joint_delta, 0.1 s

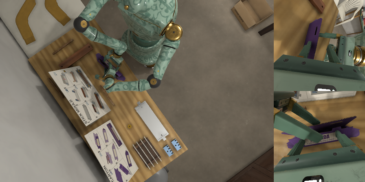R joints 110 -1 -123 115 -160 96 103, 462 4 45, 64 -5 -76, -7 -100 1, 104. L joints 88 22 -91 72 -76 89 -68, 485 3 79, -48 -59 -65, -83 5 56, 53. Torso joints 256. Base. Camera 559 317 1528, -5 -3 -100, -62 78 1

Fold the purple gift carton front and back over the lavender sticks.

R502495494500493505506500 L496505500513499492508499 B500500500
